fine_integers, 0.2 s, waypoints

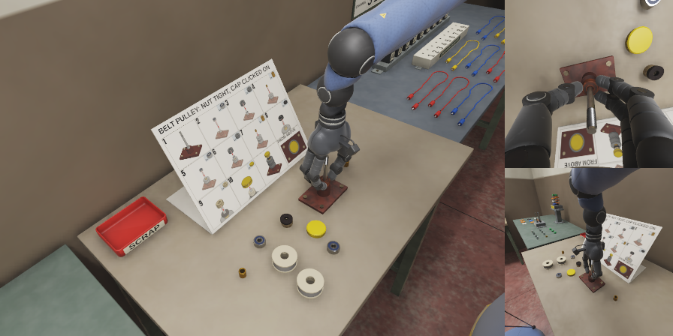R 590 -246 66, 1 0 -100, 35 94 1, 20, tips 0 -22 176, 15 21 177, -15 21 178. Base. Camera 276 385 743, 49 -55 -67, -78 -62 -7
58981,-24616,6618,5624,30843,68,2040,0,-2210,17620,1517,2058,17716,-1517,2101,17789,0,0,0

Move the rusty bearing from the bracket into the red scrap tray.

58992,-24611,6777,5623,30846,67,587,0,-1620,17445,1517,1687,17657,-1517,1506,17593,-4,0,2
